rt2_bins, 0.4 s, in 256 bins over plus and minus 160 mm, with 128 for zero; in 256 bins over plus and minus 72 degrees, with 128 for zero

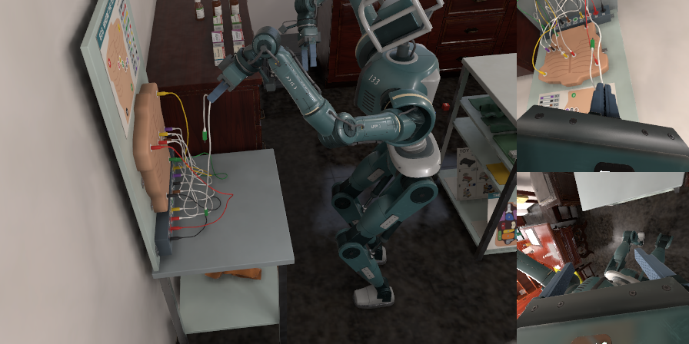R 324 -87 1175, -5 60 -80, 17 -79 -59, 110. L 604 361 1350, 69 -1 -72, 26 94 24, 1. Base. Camera 436 1388 2028, 4 -73 -68, -100 -2 -4

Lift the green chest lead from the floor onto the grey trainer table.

0 128 128 128 128 128 128 0 128 128 128 128 128 128 255 128 128 128
